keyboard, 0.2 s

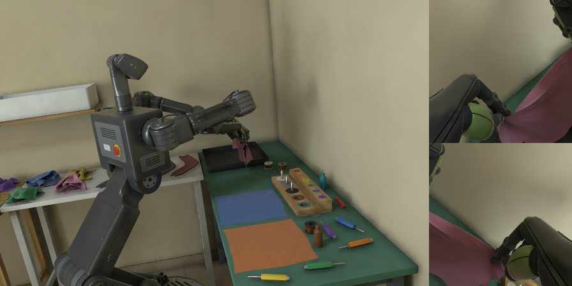R 73 493 1624, 47 88 10, 84 -48 24, 0, tips 11 54 117, 20 40 122, 4 61 123, -12 53 119, -27 50 109. L 49 500 1796, 46 89 -1, -89 46 4, 0, tips 10 -47 119, 22 -47 125, 4 -59 123, -11 -42 119, -28 -49 110. Base. Camera 663, -4 29 96, 99 12 0

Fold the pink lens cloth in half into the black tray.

R> d4 w36 L> d3 f1 w35
